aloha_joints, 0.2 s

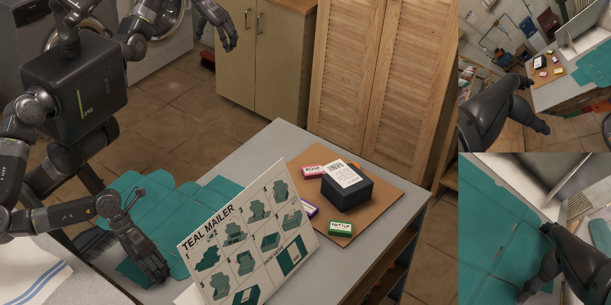R joints 40 54 -49 114 34 -74 54, 473 -259 861, -1 1 -100, 100 -7 -1, 96, tips 15 -32 111, 21 125 111, 4 126 112, -13 126 109, -29 121 88. L joints 20 122 24 122 117 -76 40, 312 304 1257, 0 0 -100, -100 0 0, 96, tips 15 12 123, 21 -106 124, 4 -106 125, -13 -107 122, -28 -104 102. Torso joints 303. Base. Camera 1337 -1041 2279, -44 61 -66, 82 58 -1
[0.346, 2.126, 0.420, 2.125, 2.040, -1.332, 0.706, 1.00, 0.015, 0.012, 0.123, 0.021, -0.106, 0.124, 0.004, -0.106, 0.125, -0.013, -0.107, 0.122, -0.028, -0.104, 0.102, 0.692, 0.945, -0.853, 1.998, 0.591, -1.296, 0.947, 1.00, 0.015, -0.032, 0.111, 0.021, 0.125, 0.111, 0.004, 0.126, 0.112, -0.013, 0.126, 0.109, -0.029, 0.121, 0.088, 0.303, 0.000, 0.000, 0.000]

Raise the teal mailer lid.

[0.346, 2.126, 0.420, 2.125, 2.040, -1.332, 0.706, 1.00, 0.015, 0.012, 0.123, 0.021, -0.106, 0.124, 0.004, -0.106, 0.125, -0.013, -0.107, 0.122, -0.028, -0.104, 0.102, 0.720, 0.870, -0.876, 1.995, 0.567, -1.356, 0.955, 1.00, 0.015, -0.032, 0.111, 0.021, 0.125, 0.111, 0.004, 0.125, 0.113, -0.013, 0.126, 0.109, -0.030, 0.121, 0.087, 0.303, 0.000, 0.000, 0.000]
